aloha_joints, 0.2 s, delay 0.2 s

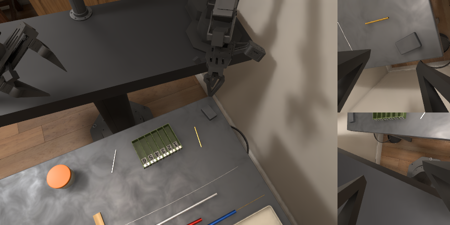R joints 60 -2 102 12 49 -153, 261 -66 238, 13 52 -84, 48 -78 -41, 66. L joints 33 -18 141 -14 32 101, 331 326 120, 44 -13 -89, -75 49 -44, 54. Camera 603 85 644, -41 16 -90, 32 95 3
[0.570, -0.314, 2.456, -0.238, 0.556, 1.762, 0.82, 1.039, -0.032, 1.778, 0.207, 0.855, -2.664, 1.00]

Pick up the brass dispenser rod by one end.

[0.637, -0.134, 2.377, -0.445, 0.510, 1.561, 0.82, 1.039, -0.032, 1.778, 0.207, 0.855, -2.664, 1.00]
